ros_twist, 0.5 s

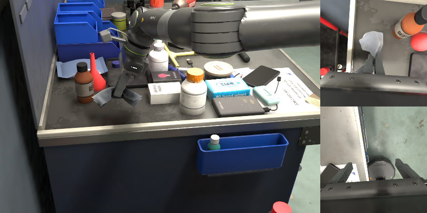R 596 66 992, 0 0 -100, 0 -100 0, 110. L 336 763 978, 1 37 -93, 100 0 0, 4. Camera -534 794 1496, 82 -14 -55, -15 -99 3

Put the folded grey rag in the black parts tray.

right_twist: {linear: {x: 0.000, y: 0.000, z: 0.000}, angular: {x: 0.00, y: 0.00, z: 0.00}}
right_gripper: {position: 0.110}
left_twist: {linear: {x: 0.110, y: -0.022, z: 0.010}, angular: {x: 0.05, y: -0.07, z: -0.90}}
left_gripper: {position: 0.004}
